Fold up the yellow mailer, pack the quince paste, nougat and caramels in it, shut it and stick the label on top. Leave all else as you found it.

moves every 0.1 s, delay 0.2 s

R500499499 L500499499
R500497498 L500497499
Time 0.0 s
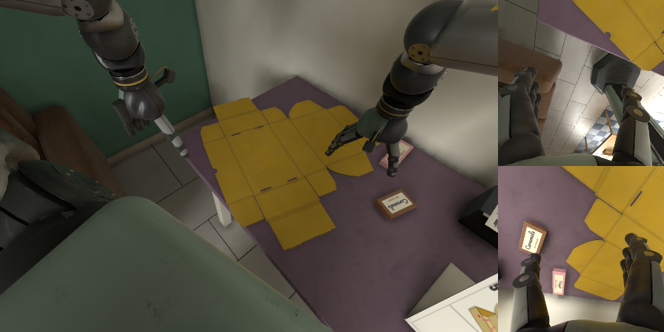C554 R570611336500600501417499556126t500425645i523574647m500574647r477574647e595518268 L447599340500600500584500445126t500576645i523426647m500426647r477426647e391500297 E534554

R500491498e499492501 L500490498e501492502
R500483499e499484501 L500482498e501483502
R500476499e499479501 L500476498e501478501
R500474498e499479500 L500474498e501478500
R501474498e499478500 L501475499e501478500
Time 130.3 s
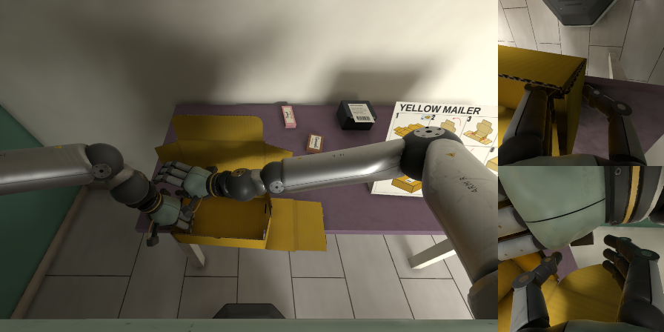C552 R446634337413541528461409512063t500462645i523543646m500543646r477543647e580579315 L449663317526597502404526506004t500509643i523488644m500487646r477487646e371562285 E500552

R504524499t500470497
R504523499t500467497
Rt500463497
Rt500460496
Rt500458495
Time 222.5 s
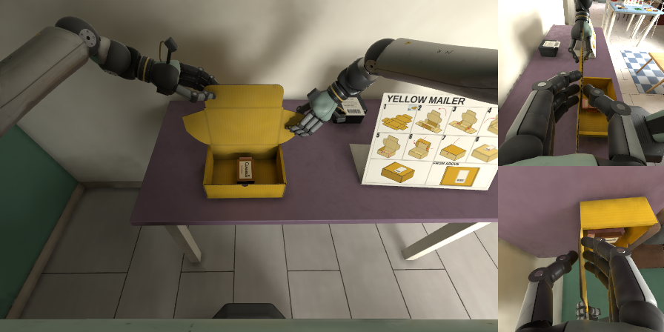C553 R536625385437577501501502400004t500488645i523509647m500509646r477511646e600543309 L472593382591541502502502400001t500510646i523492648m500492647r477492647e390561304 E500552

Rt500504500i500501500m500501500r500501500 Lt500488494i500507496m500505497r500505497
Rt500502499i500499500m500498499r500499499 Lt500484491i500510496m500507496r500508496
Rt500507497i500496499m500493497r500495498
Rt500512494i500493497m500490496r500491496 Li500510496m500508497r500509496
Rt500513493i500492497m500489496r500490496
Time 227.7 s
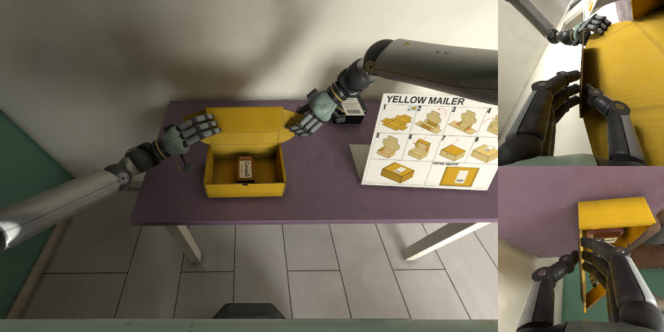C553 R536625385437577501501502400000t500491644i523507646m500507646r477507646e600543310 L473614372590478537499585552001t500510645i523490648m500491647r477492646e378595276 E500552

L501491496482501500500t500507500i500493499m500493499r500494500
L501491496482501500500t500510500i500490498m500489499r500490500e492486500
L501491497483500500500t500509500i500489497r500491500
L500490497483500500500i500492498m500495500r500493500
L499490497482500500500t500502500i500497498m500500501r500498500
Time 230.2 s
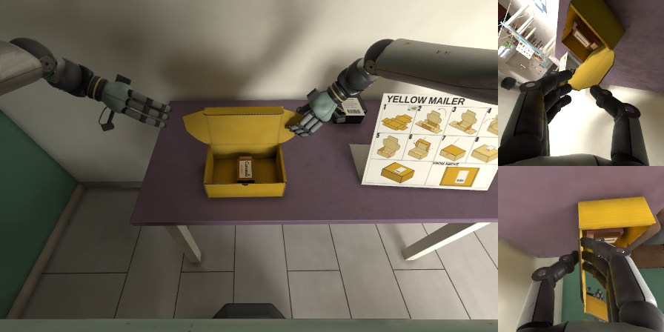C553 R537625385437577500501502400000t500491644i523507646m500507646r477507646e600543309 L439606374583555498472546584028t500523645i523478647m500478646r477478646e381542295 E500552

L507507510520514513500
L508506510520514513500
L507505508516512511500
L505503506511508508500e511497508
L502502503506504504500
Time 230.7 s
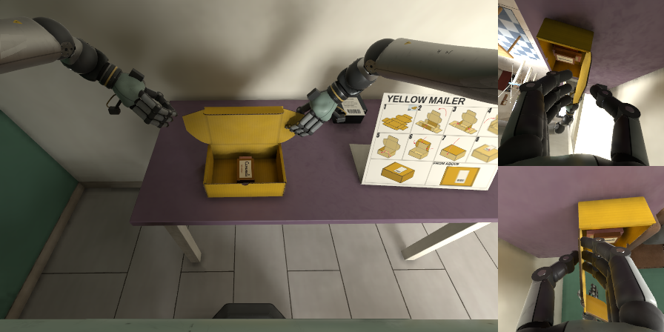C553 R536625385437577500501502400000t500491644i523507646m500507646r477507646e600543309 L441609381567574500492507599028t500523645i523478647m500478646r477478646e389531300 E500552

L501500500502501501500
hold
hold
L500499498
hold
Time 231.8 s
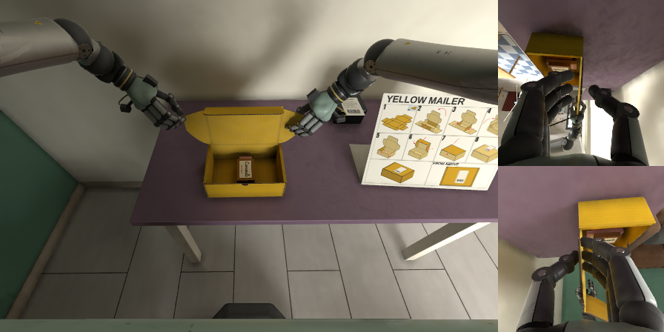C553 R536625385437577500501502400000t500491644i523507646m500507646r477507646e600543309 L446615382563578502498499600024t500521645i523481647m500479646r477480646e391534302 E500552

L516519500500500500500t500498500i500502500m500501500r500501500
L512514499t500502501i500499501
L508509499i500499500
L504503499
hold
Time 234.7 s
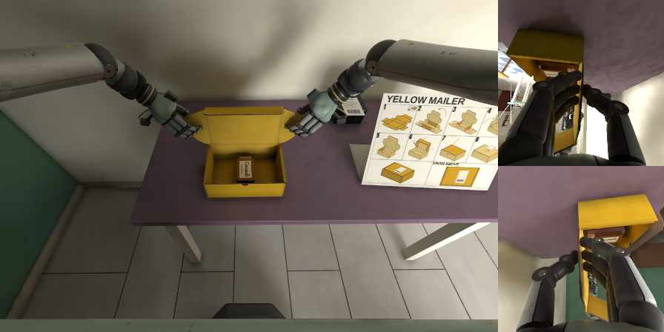C553 R536625384437578503495500400000t500491644i523507646m500507646r477508646e602543308 L455626382563578505491501600000t500508645i523493647m500492646r477492646e393541305 E500552

R497499491498518501500 L504498489498482499500
R496499490498518501500 L505499490498482499500
R495499490498518502500 L506499490498482498500
R493499490498518502500 L507499490498482498500
R492499489499518502500t500513494i500497499r500492497 L508499490499482498500
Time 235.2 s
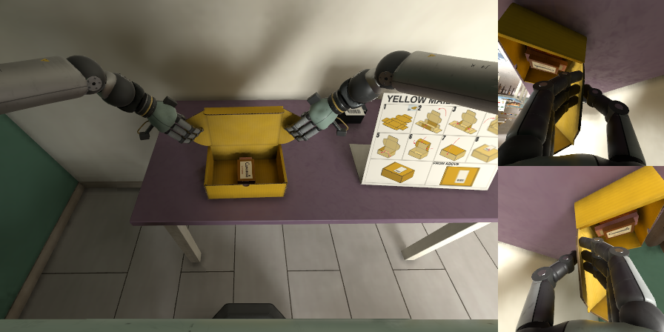C553 R536625381440577522459494409000t500491644i523505646m500507646r477508646e615546300 L456626377559577524455506589000t500508645i523494646m500492646r477491646e379544295 E500552

R491500490499518503500 L509499491500482497500e492503492
R491500490500518503500 L510500491500482497500i500507498r500509497
R490501490501518503500 L510500491501482497500
R490501491501518504500 L511500492501482496500
R490501491501518504500i500495497r500494497 L511501492502482496500
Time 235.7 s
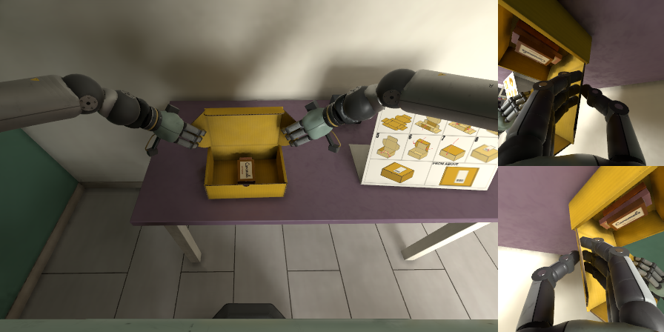C552 R533625377447575539433491427000t500491644i523506646m500506646r477507646e620549296 L458627374551576541430509571000t500508645i523493647m500492646r477492646e375546290 E500552

R489502492502518504500 L511501493503482496500
R489503492504518504500e497507504 L511502493503483495500
R489503492504517505500e495506505 L511503493504483495500
R489503492504516505500 L511503494505483495500t500486493i500509496
R489504492506516505500i500493497r500496498 L511504494506483495500
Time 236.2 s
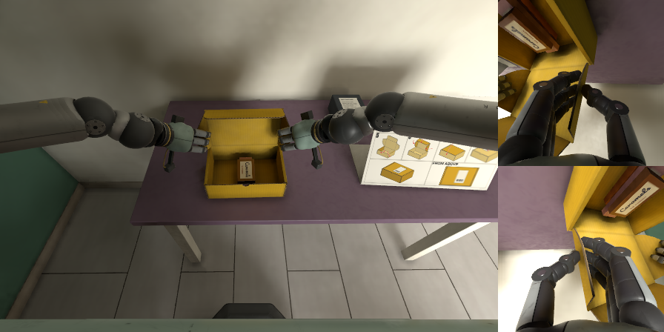C552 R529626373460569560411487457000t500491644i523508646m500507646r477506646e621553295 L463628370538570561410513541000t500508645i523493647m500492646r477492647e374551289 E500552

R489504493507516506500 L510504494507484494500
R489505493507516506500 L510504494507484494500e510513512
R489505494506514505500 L510504495507486494500e512513512
R491504495505511504500 L508504497506489495500
R493503496504507503500 L505503498504493497500
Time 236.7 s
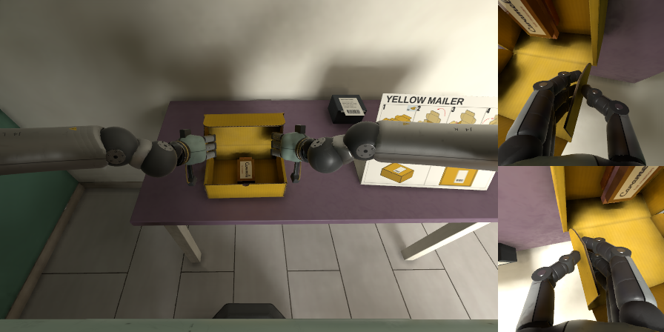C552 R524628371475558578403481484000t500491644i523508646m500507646r477506646e617561299 L467629368523558578403519514000t500508645i523493647m500492646r477492647e378558294 E500552

L503501499502497499500
hold
R497501498
hold
R496503497502498500500 L502502499503501500500
R496506495506498500500 L503505497507501500500
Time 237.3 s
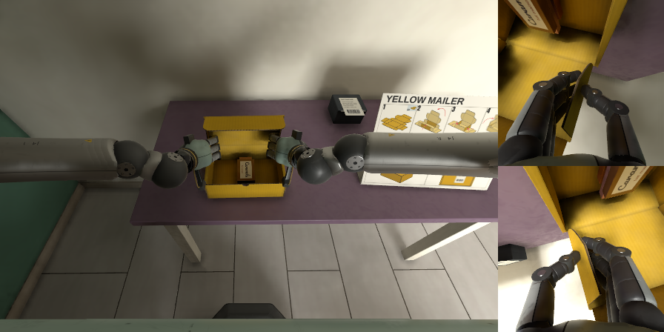C552 R524628370479554581403478490000t500491644i523508646m500507647r477506646e615563300 L468630367519555581403522508000t500508644i523493647m500492646r477492647e379560295 E500552

R496508493509499500500i500491496r500496499 L502506495509500501500
R497509493510499500500 L502507495510500501500
R497509494509498500500 L501507496510501500500e515514513
R498509495510499500500e477506516 L500507497511501500500e518521511
R498510494511499499500e473517516 L500508497512501501500t500487494i500511495e522528512
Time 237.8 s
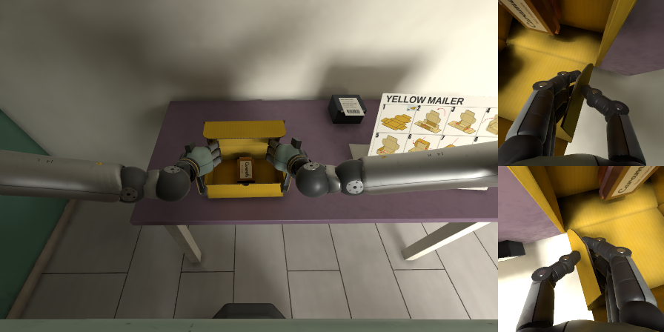C552 R523630368479545587403479487000t500491644i523509646m500507647r477506646e614564301 L469632365518546587403520510000t500508644i523492648m500492646r477493647e381563297 E500552

R498511494511499499500e472528512 L500509496512500501500e522535509
R498511495512499499500e475537506 L500509496513500501500e520541502
R498512495514499500500e480545498 L500510496514500501500e516544495
R498512495514499500500e487550488 L501510496514500501500e514544489
R498512495514500499500e496553477 L501510496514500501500e508545481
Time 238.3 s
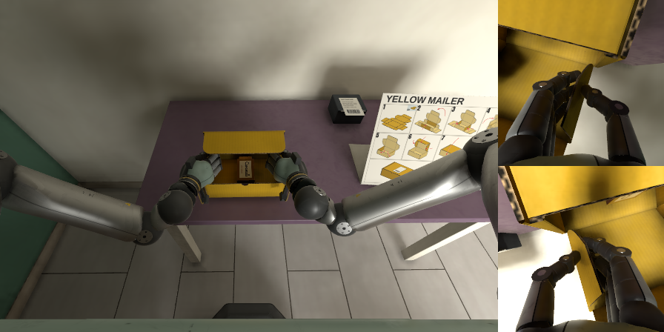C552 R523634365478525594403481483000t500492644i523509646m500507647r477506646e600579306 L468636363519526595403517515000t500508644i523492647m500492646r477492647e392583300 E500552

R498509496510500499500e500538480 L501506497510500500500e504532483
R499505497e500517490 L501502498505500500500e502515491
hold
L501499499
R500499499500500500500
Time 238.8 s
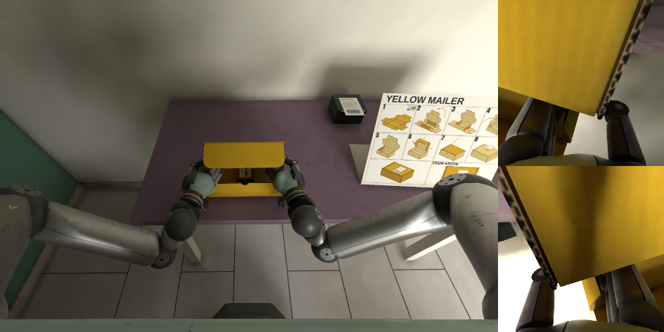C552 R524638364479510597403484480000t500492644i523508646m500507647r477506646e600594299 L468640361518511598402515516000t500508644i523492647m500492646r477492647e393596293 E500552

hold
hold
hold
R500499499500500500500
hold
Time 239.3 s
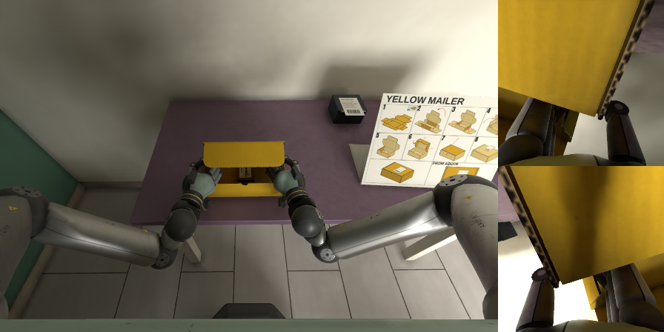C552 R524638364479510597403484481000t500492644i523508646m500507647r477507647e600594299 L468639361518510598402515516000t500508644i523492647m500492646r477492647e393596293 E500552

hold
Lt500488494r500509495
Rt500511495r500494497
Rt500506497i500496498m500495498r500496498
Rt500501500i500499500m500499500r500499500
Rt500499500i500501500m500501500r500501500
hold
Rt500499500i500501500m500501500r500501500
Ri500502500m500501500r500502500
Rt500496500i500505500m500505500r500505500
Rt500490500i500509500m500509500r500509500
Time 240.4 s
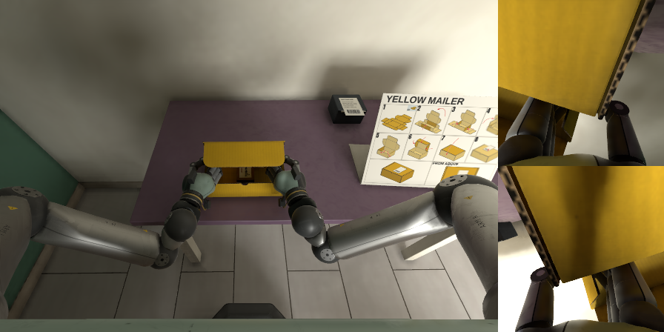C552 R524638364479510597403484481001t500489644i523508646m500508647r477509647e600594299 L468639361518510598402515516000t500508644i523493647m500492646r477492646e393596293 E500552

Rt500489500m500509500
Rt500489500
hold
hold
R500499495499499499500t500501501i500502501m500501500r500501500
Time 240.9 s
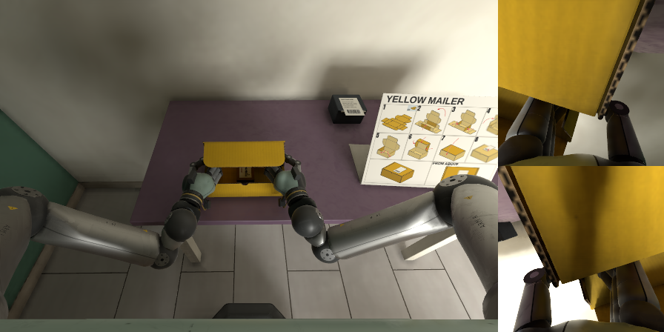C552 R524638364479510597403484481022t500478645i523517646m500517647r477517647e600594299 L469639361518510598402515517000t500508644i523493647m500492646r477492646e393596293 E500552

R500499487497499499500t500503501e509504492
R501498479495499499500t500504500e515509484
R504495471493500500500e520510478
R513492469491500500500t500501500i500502500m500503500r500503500e529505471
R529491473490500500500e544493462 Lt500488495m500508496
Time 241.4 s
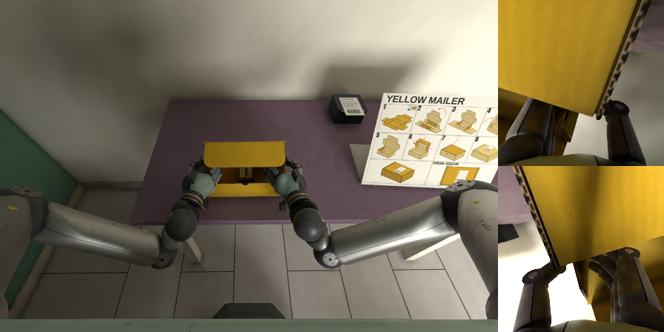C552 R524637357478516596403484481024t500477645i523519647m500519647r477518647e606597292 L469639361518510598402514517000t500508644i523493647m500492646r477492646e394596293 E500552

R540489479489498499500t500498500i500503500e555472459
R542486483489495496500t500495500i500505500m500505500r500505500e558449461
R533484489489492494500t500492500i500508500m500508500r500507499 Li500507497m500507497r500512495
R517483494491490492500t500489500i500510500m500511500r500510500
R507483497492489491500t500488500i500512500m500512500r500511500
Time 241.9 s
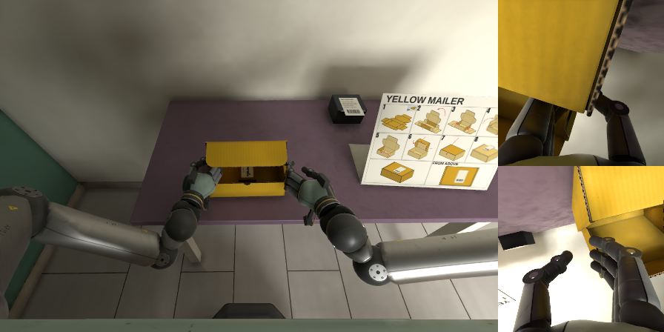C552 R541632345475536590403484480029t500476645i523523647m500523647r477523647e633579272 L469639361518510598402514517000t500508645i523494646m500492646r477491647e393596293 E500552

R504483499493488491500t500490500i500510500r500509500e516457482
R505483500493488491500
R503482500492487490500
R503481501492487489500
R502479502491485487500m500501500
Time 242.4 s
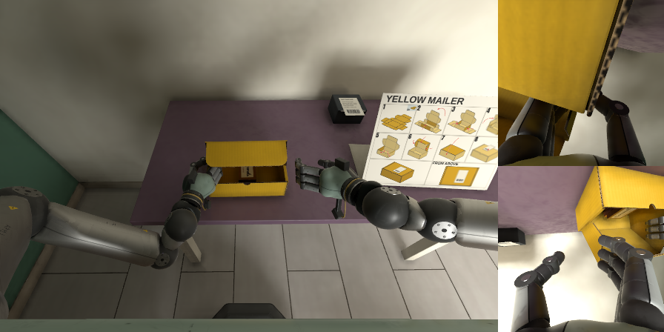C552 R544622344465552578408496461055t500463645i523536647m500535647r477536647e641558263 L469639361518510598402514517000t500508645i523494646m500492646r477491647e393596293 E500552

R500475504489481485500
R498472505488479483500
R493473505488479482500
R486475507488479482500
R478478508488479483500e460461551
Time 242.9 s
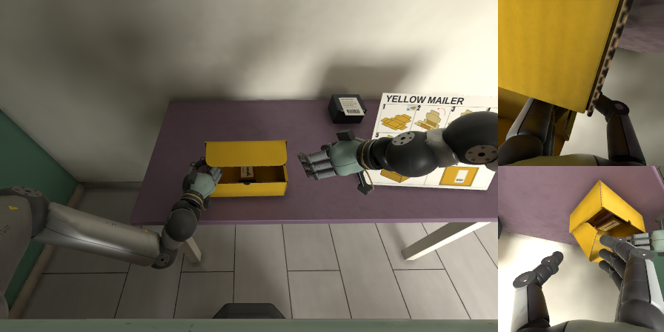C552 R544610345460575553427509432056t500462645i523537647m500536647r477537647e636544273 L469639361518510598402514517000t500508645i523494646m500492646r477491647e393596293 E500552

R467483509488479483500e449460555
R456490511489479483500e435462557 Lt500488495r500512494
R449495513490480484500e423465553
R448498513490481484500e415471545
R447498512490481485500e410478536
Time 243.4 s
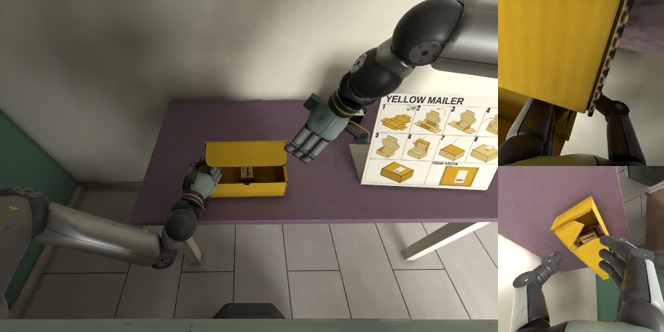C552 R528603350472594520463509407056t500462645i523537647m500536647r477537647e606524301 L469639361518510598402514517000t500508645i523494646m500492646r477491647e393596293 E500552

R448499511491482486500
R453503509492484487500e408491515
R463513506494487490500e419495506
R476519505496491494500e445504502
R490520502 Li500506498r500514493
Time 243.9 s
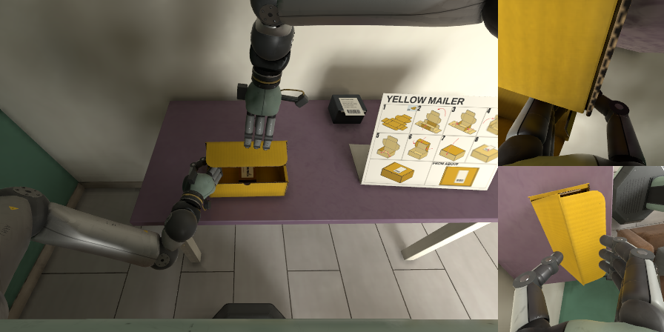C553 R501604355496600496497496400056t500462645i523537647m500536647r477537647e559516313 L469639361518510598402514517000t500508645i523495646m500492646r477490647e394596293 E500552

R500516500
R503508499501500500500
hold
hold
hold
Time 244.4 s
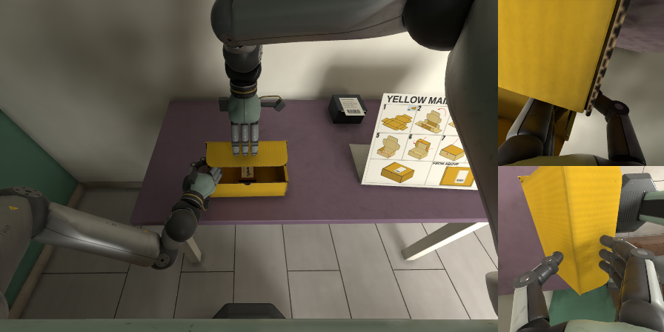C553 R497612356500600494503494400056t500462645i523537647m500536647r477537647e552519314 L469639361518510598402514517000t500508645i523494647m500492646r477491646e394596293 E500552

hold
hold
R502499498
R502498498
hold
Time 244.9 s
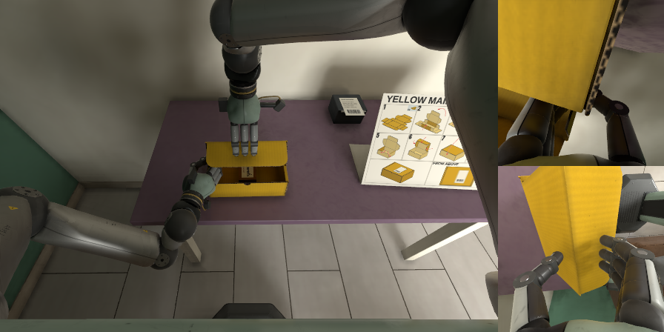C552 R497612356500600494503494400056t500462645i523537647m500536647r477537647e553519314 L469639361518511598402514517000t500508645i523495647m500492646r477490647e394596293 E500552

hold
R502505500
R504511501t500498500i500501500m500501500r500501500
R504512501502500500500i500502500m500502500r500502500
R503510501504500500500
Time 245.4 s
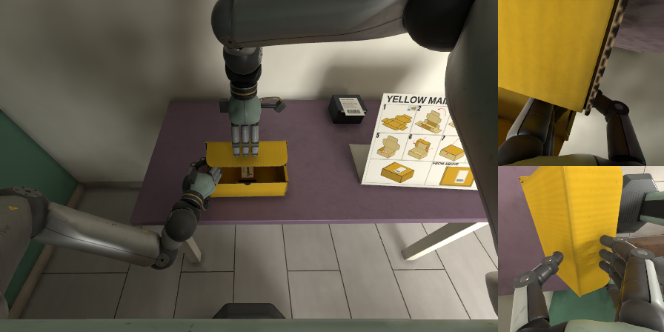C552 R498614357500600494503494400057t500462645i523537647m500536647r477537647e553520314 L469639361518511598402514517000t500508645i523495647m500492646r477490647e394596293 E500552

Rm500502500
R501502499 Lt500491497i500504498m500506498r500511495
Lt500497499i500501499m500502499r500504498
Lt500501500i500499500m500499500r500499500
hold
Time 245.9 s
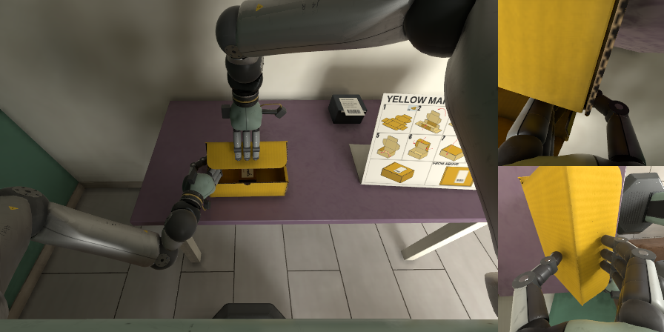C552 R498617357500600497503497400060t500461645i523538647m500538647r477538647e554521315 L469640361518511598402514517000t500508645i523495647m500492646r477490647e394596293 E500552

Lt500501500i500499500m500499500r500499500
Lt500501500i500499500m500499500
Lt500503500i500497500m500497500r500497500
Rr500500499 Lt500507500i500491500m500493500r500494500
Ri500500499 Lt500511499i500489500m500491500r500492500
Lt500510499m500494500r500495500
